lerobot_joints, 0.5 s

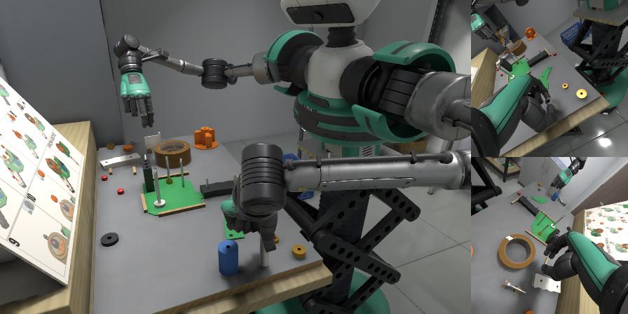R joints 76 52 -46 84 107 -96 -60, 521 -240 150, -1 0 -100, -2 100 0, 19, tips 15 30 124, 23 64 126, 6 64 126, -10 40 66, -22 39 60. L joints 116 77 -112 107 131 -78 -70, 392 269 78, -17 1 -99, 9 100 -1, 3, tips 18 -32 106, 18 -58 108, 6 -43 69, -10 -40 62, -21 -39 56. Torso joints 211. Base. Camera 587 643 440, -33 -84 -43, -93 36 -1
{"right_j1.pos": 76.3, "right_j2.pos": 52.2, "right_j3.pos": -46.5, "right_j4.pos": 83.9, "right_j5.pos": 106.8, "right_j6.pos": -95.8, "right_j7.pos": -59.7, "right_grip.pos": 20, "right_thumb_x.pos": 14.9, "right_thumb_y.pos": 30.0, "right_thumb_z.pos": 124.4, "right_index_x.pos": 23.4, "right_index_y.pos": 63.7, "right_index_z.pos": 125.6, "right_middle_x.pos": 6.4, "right_middle_y.pos": 64.2, "right_middle_z.pos": 125.5, "right_ring_x.pos": -10.1, "right_ring_y.pos": 40.5, "right_ring_z.pos": 66.1, "right_little_x.pos": -21.7, "right_little_y.pos": 39.2, "right_little_z.pos": 59.9, "left_j1.pos": 116.3, "left_j2.pos": 77.2, "left_j3.pos": -112.0, "left_j4.pos": 106.5, "left_j5.pos": 130.5, "left_j6.pos": -78.1, "left_j7.pos": -69.7, "left_grip.pos": 3, "left_thumb_x.pos": 17.6, "left_thumb_y.pos": -32.4, "left_thumb_z.pos": 106.1, "left_index_x.pos": 18.3, "left_index_y.pos": -58.0, "left_index_z.pos": 107.7, "left_middle_x.pos": 6.4, "left_middle_y.pos": -43.5, "left_middle_z.pos": 69.5, "left_ring_x.pos": -9.7, "left_ring_y.pos": -40.1, "left_ring_z.pos": 61.6, "left_little_x.pos": -20.6, "left_little_y.pos": -39.1, "left_little_z.pos": 55.8, "t1.pos": 211.3, "forward.pos": 0.0, "left.pos": 0.0, "turn_left.pos": 0.0}

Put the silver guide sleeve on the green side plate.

{"right_j1.pos": 76.1, "right_j2.pos": 52.1, "right_j3.pos": -46.5, "right_j4.pos": 83.8, "right_j5.pos": 106.7, "right_j6.pos": -95.7, "right_j7.pos": -59.9, "right_grip.pos": 19, "right_thumb_x.pos": 14.7, "right_thumb_y.pos": 30.1, "right_thumb_z.pos": 124.4, "right_index_x.pos": 23.4, "right_index_y.pos": 63.5, "right_index_z.pos": 125.8, "right_middle_x.pos": 6.3, "right_middle_y.pos": 63.5, "right_middle_z.pos": 125.8, "right_ring_x.pos": -10.3, "right_ring_y.pos": 40.7, "right_ring_z.pos": 65.5, "right_little_x.pos": -21.6, "right_little_y.pos": 39.4, "right_little_z.pos": 59.5, "left_j1.pos": 124.2, "left_j2.pos": 75.0, "left_j3.pos": -105.8, "left_j4.pos": 108.7, "left_j5.pos": 133.8, "left_j6.pos": -80.9, "left_j7.pos": -53.1, "left_grip.pos": 0, "left_thumb_x.pos": 18.1, "left_thumb_y.pos": -37.6, "left_thumb_z.pos": 103.7, "left_index_x.pos": 20.4, "left_index_y.pos": -49.4, "left_index_z.pos": 103.8, "left_middle_x.pos": 6.4, "left_middle_y.pos": -43.5, "left_middle_z.pos": 63.7, "left_ring_x.pos": -9.5, "left_ring_y.pos": -41.0, "left_ring_z.pos": 57.3, "left_little_x.pos": -20.9, "left_little_y.pos": -40.2, "left_little_z.pos": 52.0, "t1.pos": 212.3, "forward.pos": 0.1, "left.pos": 0.2, "turn_left.pos": 0.0}
